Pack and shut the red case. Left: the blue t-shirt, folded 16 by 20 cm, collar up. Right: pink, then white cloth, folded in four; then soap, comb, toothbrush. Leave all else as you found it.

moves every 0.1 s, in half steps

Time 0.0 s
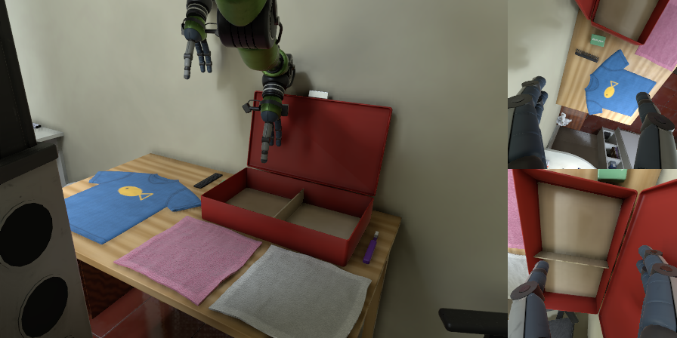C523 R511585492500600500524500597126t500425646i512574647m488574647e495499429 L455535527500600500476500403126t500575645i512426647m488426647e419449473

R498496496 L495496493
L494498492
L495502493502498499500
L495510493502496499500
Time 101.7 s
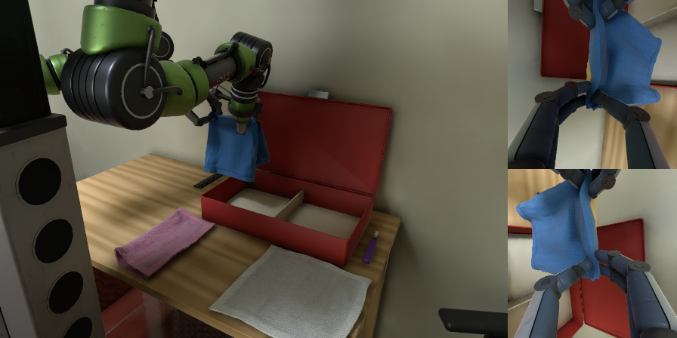C523 R497561478508556583530420552001t500493641i512511646m488513645e454521367 L473561492567556549470581449000t500506641i512491645m488489645e366526431

R558502498 L555502497
R553502497 L553502497
R551502498 L549502499
R548502500 L546502501
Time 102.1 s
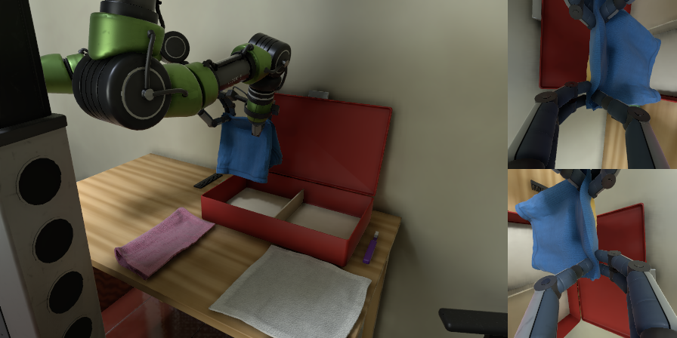C523 R506561478508556582530420552001t500493641i512511646m488513645e454522374 L482561492567557549470580448000t500506641i512491645m488489645e374525435

R544504501498500501500 L544504501
R542512502496500502500 L540512503496500502500
R538520502493500503500 L538520504493500503500
R534534503491500504500 L534532503491500504500
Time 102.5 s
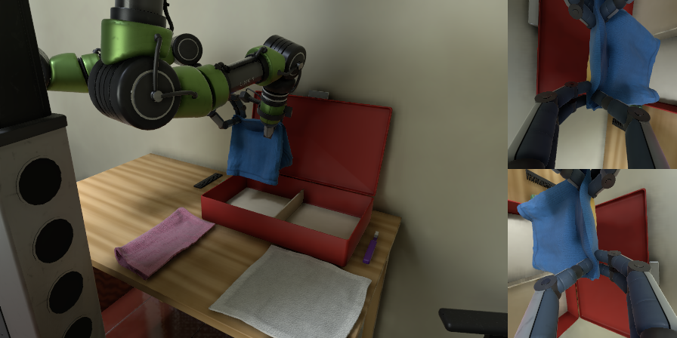C523 R513563479507558581531421553001t500493641i512511646m488513645e457524379 L489563493566558548470579447000t500506641i512491645m488489645e380524438

R528542506489500505500 L528544506490500506500
R521548509490500506500 L521548509490500506500
R514548512490500506500 L514550512490500506500
R509546511490500506500 L507546512489500505500
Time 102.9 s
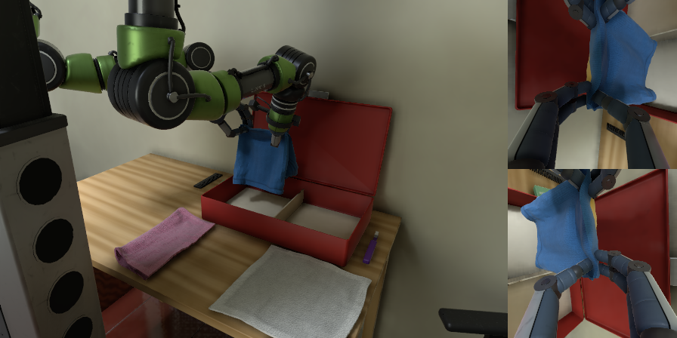C523 R518571480505562578533425558001t500493641i512511646m488513645e461525384 L493571494564563544467575442000t500506641i512491645m488489645e386523441

R505542511491500504500 L505540511491500504500
R503532507493500503500 L501532508493500503500
R500522504494500502500 L500522504
hold
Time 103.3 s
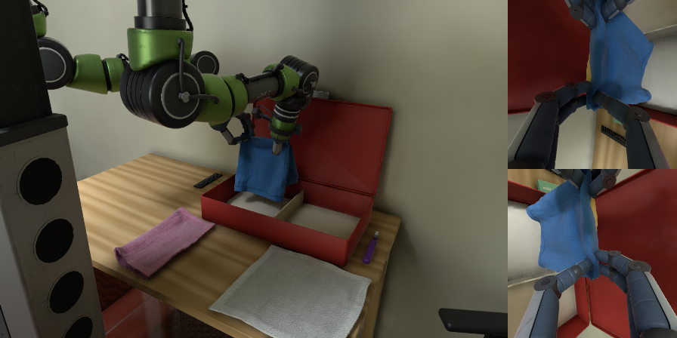C523 R518577482504566575535429561001t500493642i512511646m488512645e464525387 L494577496563566542466572439000t500506641i512491645m488489645e389522443

R497504499 L497504499498500501500
hold
hold
hold
hold
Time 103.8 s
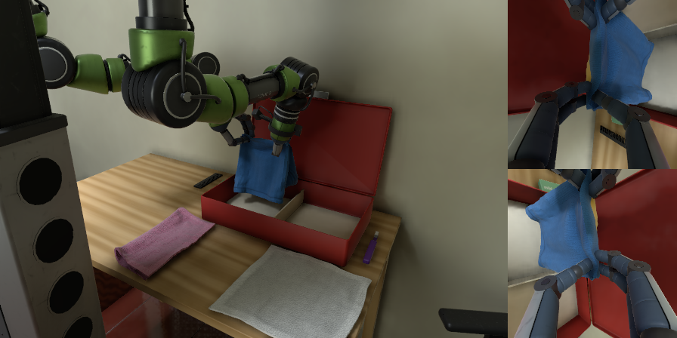C523 R519578482503567575535429562002t500493642i512511645m488512645e464525388 L494578496563566541465571438000t500506641i512491645m488489645e389522444

hold
L496498500
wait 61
R500500500 L498500501
R502502506 L500502504
R505508513 L503506512
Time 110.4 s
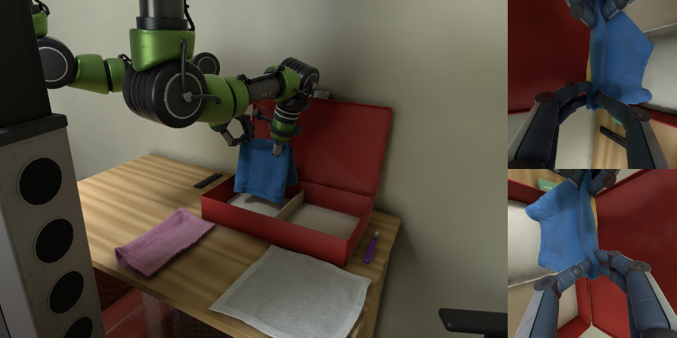C523 R519578483503567575535429562002t500493642i512511646m488512645e465525388 L494578497563566541465571438000t500506641i512491645m488489645e390522444

R508510520 L508512518
R513514525 L511514528
R517514530 L516514532
R517512532 L516512534
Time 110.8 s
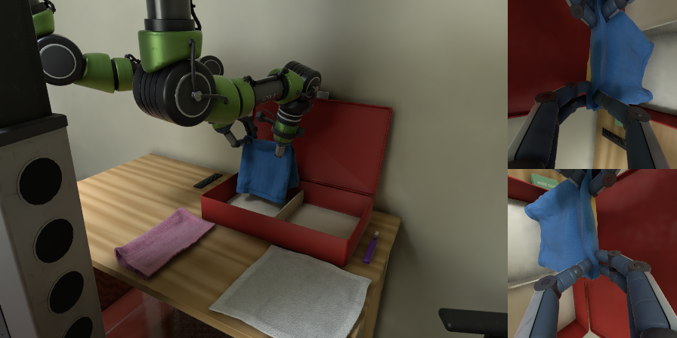C523 R521581487503567575535429561002t500493642i512511646m488512645e467526391 L497581501563566541465571438000t500506641i512491645m488489645e393520446

R519508535 L518510534
R518506534 L516506534
R519504535 L517504536
R519502535 L517502536
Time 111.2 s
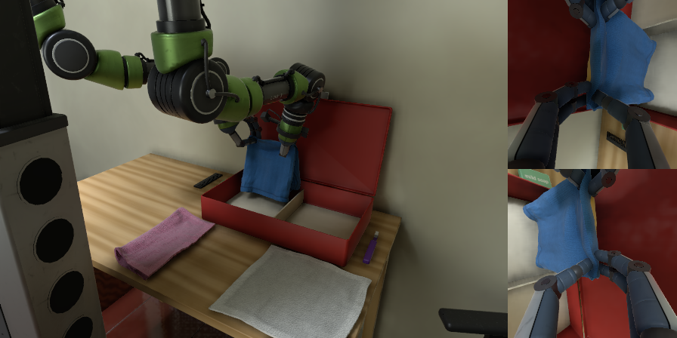C523 R524582493503567575535429562002t500493642i512511646m488512645e472526396 L500582507563566541465571438000t500506641i512491645m488489645e398518450

R519502535 L520502537
R518500534 L518502534
R517500530 L515500531
R512498523 L512498523
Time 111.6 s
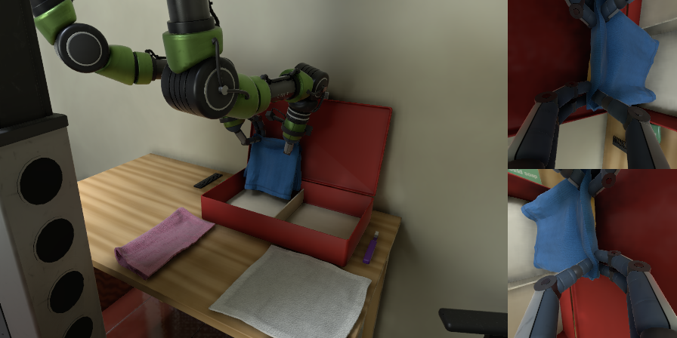C523 R528583499503567575535429561002t500493642i512511646m488512645e476525401 L503582513563566541465571438000t500506641i512491645m488489645e403515454

R507498517 L506498515
L503496507
R501498502
hold
hold
